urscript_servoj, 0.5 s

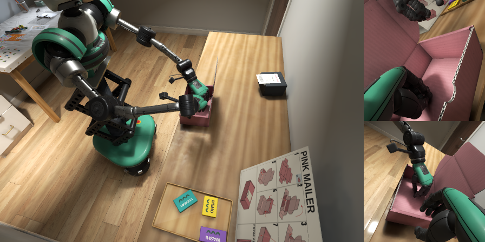R joints 62 38 -24 57 85 -95 -62, 582 -307 932, -9 12 -99, 37 93 8, 31, tips 15 24 124, 21 69 126, 4 70 125, -12 70 122, -27 72 109. L joints 67 -2 -68 52 50 -40 2, 618 -157 816, 13 -13 -98, -66 73 -18, 0, tips 13 -46 120, 23 -50 125, 3 -50 124, -13 -51 122, -27 -53 109. Torso joints 242. Base. Camera 616 -870 1591, -9 61 -79, 100 7 -6
servoj([1.0903, 0.6708, -0.4270, 1.0020, 1.4882, -1.6592, -1.0801]) # right
rq_move(174) # right
set_thumb([0.015, 0.024, 0.124]) # right
set_index([0.021, 0.069, 0.126]) # right
set_middle([0.004, 0.070, 0.125]) # right
set_ring([-0.012, 0.070, 0.122]) # right
set_little([-0.027, 0.072, 0.109]) # right
servoj([1.1633, -0.0357, -1.1851, 0.9064, 0.8769, -0.6966, 0.0349]) # left
rq_move(255) # left
set_thumb([0.013, -0.046, 0.120]) # left
set_index([0.023, -0.050, 0.125]) # left
set_middle([0.003, -0.050, 0.124]) # left
set_ring([-0.013, -0.051, 0.122]) # left
set_little([-0.027, -0.053, 0.109]) # left
set_torso([0.242])
set_base([0.000, 0.000, 0.0000])

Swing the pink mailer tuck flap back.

servoj([1.0910, 0.7349, -0.3823, 1.0206, 1.5424, -1.6317, -0.7025]) # right
rq_move(173) # right
set_index([0.021, 0.070, 0.126]) # right
servoj([1.1573, -0.0495, -1.1880, 0.8682, 0.8908, -0.6889, 0.0134]) # left
set_thumb([0.013, -0.044, 0.121]) # left
set_index([0.024, -0.054, 0.126]) # left
set_middle([0.003, -0.050, 0.125]) # left
set_base([0.000, 0.000, 0.0004])
